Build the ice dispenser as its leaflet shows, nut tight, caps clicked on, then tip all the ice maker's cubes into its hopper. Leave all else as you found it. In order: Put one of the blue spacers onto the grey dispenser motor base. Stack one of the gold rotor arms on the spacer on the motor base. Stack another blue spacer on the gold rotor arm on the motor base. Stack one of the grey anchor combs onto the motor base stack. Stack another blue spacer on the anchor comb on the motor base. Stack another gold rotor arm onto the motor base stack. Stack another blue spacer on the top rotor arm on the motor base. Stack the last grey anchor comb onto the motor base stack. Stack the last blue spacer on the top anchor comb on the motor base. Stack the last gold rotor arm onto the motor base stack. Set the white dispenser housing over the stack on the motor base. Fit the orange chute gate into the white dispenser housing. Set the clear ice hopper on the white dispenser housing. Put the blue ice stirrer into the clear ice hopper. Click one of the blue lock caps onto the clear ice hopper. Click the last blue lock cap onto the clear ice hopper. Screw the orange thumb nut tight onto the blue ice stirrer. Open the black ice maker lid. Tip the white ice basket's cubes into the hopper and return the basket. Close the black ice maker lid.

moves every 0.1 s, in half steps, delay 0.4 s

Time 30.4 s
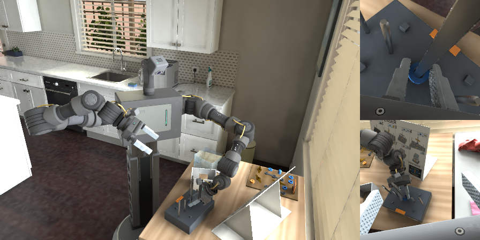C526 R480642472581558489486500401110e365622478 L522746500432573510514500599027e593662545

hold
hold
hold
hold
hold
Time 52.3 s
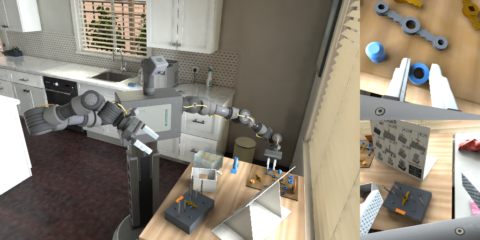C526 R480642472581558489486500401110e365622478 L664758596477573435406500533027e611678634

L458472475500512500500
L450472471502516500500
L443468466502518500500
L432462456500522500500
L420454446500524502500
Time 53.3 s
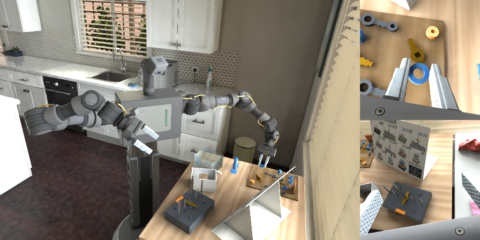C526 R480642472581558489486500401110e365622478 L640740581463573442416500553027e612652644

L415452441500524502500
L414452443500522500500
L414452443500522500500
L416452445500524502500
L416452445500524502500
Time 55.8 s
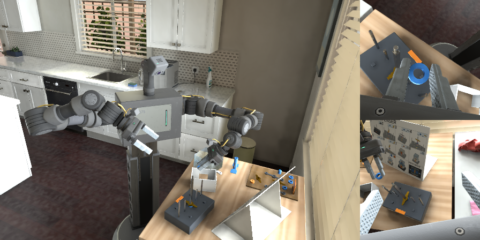C526 R480642472581558489486500401110e365622478 L527695507432573504505499600027e605650559

hold
hold
hold
hold
L496500497
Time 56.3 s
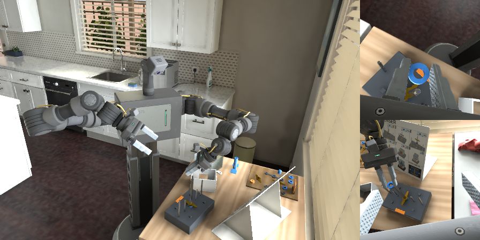C526 R479642471581557489486500401110e365622478 L517695500433573509514500599027e596648547

L498498498
hold
hold
L500500500
hold
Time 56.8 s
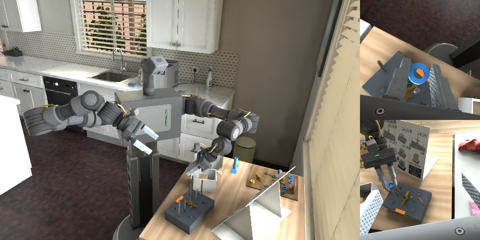C526 R480642472581557489486500401110e365622478 L517695500432573509513500599027e597648547

hold
L510506502
L524512504
L528518505
L522520504
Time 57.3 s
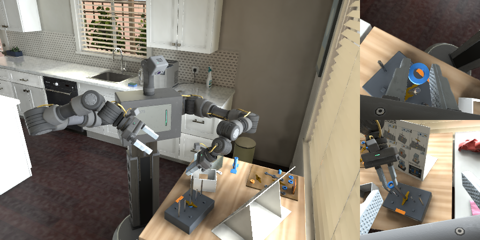C526 R480642472581557489486500401110e365622478 L517695499432573509513500599027e596648547

L512524500
L504524499
L500530500
L500536500
L500550500
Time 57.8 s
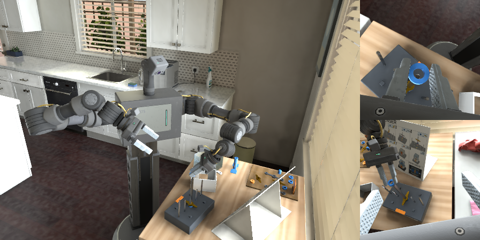C526 R480642472581558489486500401110e365622478 L522699500432573509513500599027e598650550

L500562500
L498572502
L500574500
L500574500
L500572500500500500500
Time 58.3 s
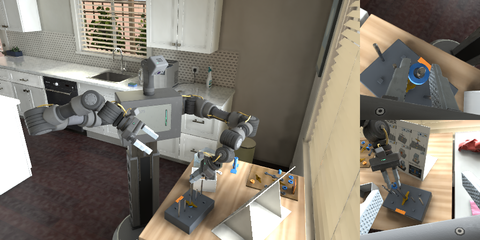C526 R480642472581558489486500401110e365622478 L522710500432573509513500599027e598656549

L500572502
L500570500
L500568500
L500562500
L500544500
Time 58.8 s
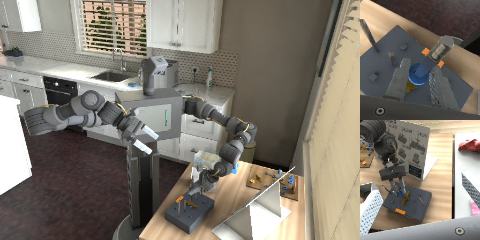C526 R480642472581558489486500401110e365622478 L522727500432573509514500599027e597664549

L500530502
L500512500
L500504500500500500510
L500500500500500500509
hold
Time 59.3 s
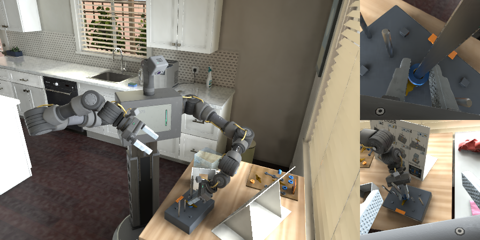C526 R480642472581558489486500401110e365622478 L522742500432573509514500599027e594673548

hold
hold
hold
hold
hold
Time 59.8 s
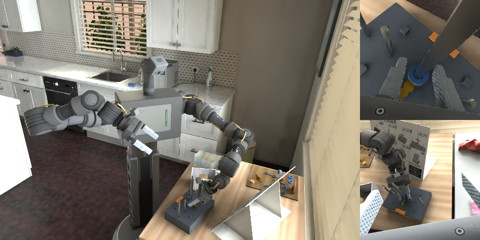C526 R480642472581558489486500401110e365622478 L522743500432573509514500599036e594673548

hold
hold
L502500502
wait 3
L519460497500494500500
L539420495500490498500
L556400495498486498500
L560410504500486500500
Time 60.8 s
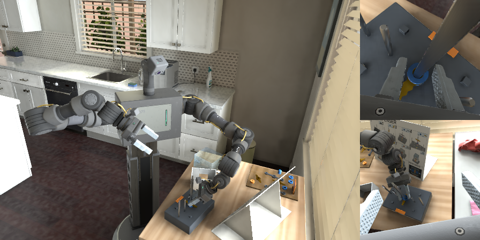C526 R480642472581558489486500401110e365622478 L522743500432573509514500599036e594673549

L566434515502478500500
L573458525502472498500
L575486535502466498500
L576500539502462498500
L579512546504460499500
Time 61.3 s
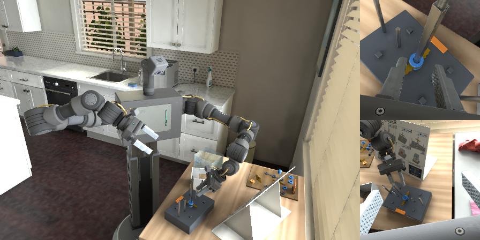C526 R480642472581557489486500401110e365622478 L533724500432573502503500600036e601664555

L583516549502460498500
L587518551502460498500
L587518551502462498500
L585518551504462499500
L587520551504460499500
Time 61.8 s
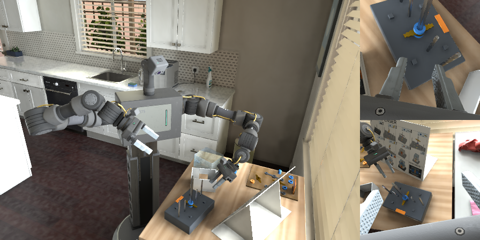C526 R480642472581557489486500401110e365622478 L555723511437575480468498595036e615663585

L587520551502460498500
L586518553502460498500
L586518553502462498500
L587518551502462498500
L589520552503460496500
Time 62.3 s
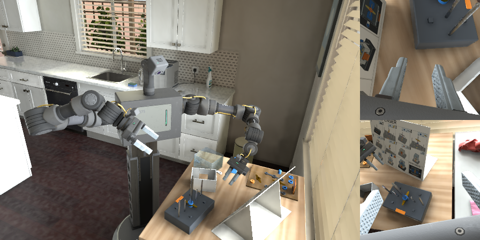C526 R480642472581557489486500401110e365622478 L578728524448576462437496578036e618661611

L589518552505460497500
L588518554504460499500
L588518556502460498500
L588520556503460496500
L588518554503462496500
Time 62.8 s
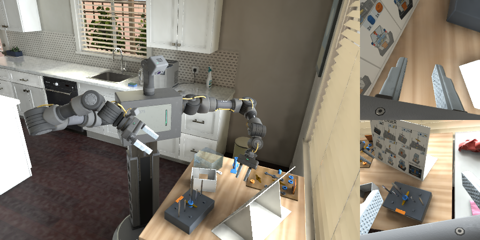C526 R480642472581557489486500401110e365622478 L598732536463578450416496554036e617657628

L588518554502462498500
L588520556502460498500
L590518556502460498500
L590518558505460497500e492494521
L590518558505460497500e495500519
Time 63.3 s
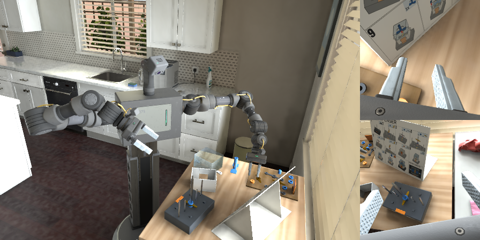C526 R480642472581557489486500401110e365622478 L623737551485580442402496519036e613650643

L590518558503460496500
L590518558502460498500
L587520559504460499500
L588518558503460496500
L582518555503462496500
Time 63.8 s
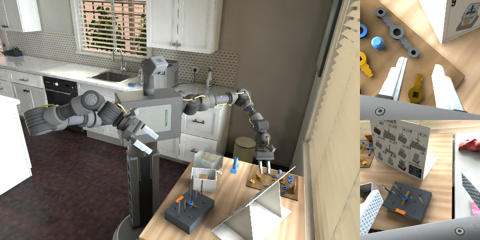C526 R480641472581557489486500401110e365622478 L646741566508582443401498484036e611648648

L554512538502476498500
hold
hold
hold
hold
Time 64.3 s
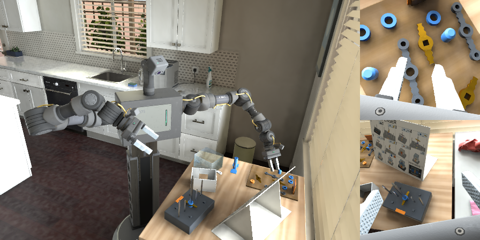C526 R480642472581558489486500401110e365622478 L665746579525583450411500455036e611648648

L499524496500496500500
L497548493
L497560493500496500500
L500552498
L498536500
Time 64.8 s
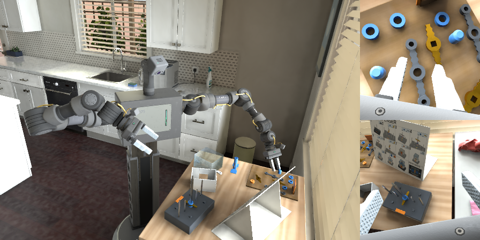C526 R480642472581557489486500401110e365622478 L666746579526583450411500454036e611649647

L498518502
L498506500
hold
hold
L500500500500500500485
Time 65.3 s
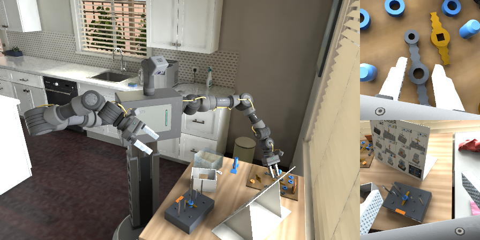C526 R480642472581558489486500401110e365622478 L666758578527583451412500452036e613654641

hold
hold
hold
L496496497500502500500
L478472486500508500494
L454446470500514500500
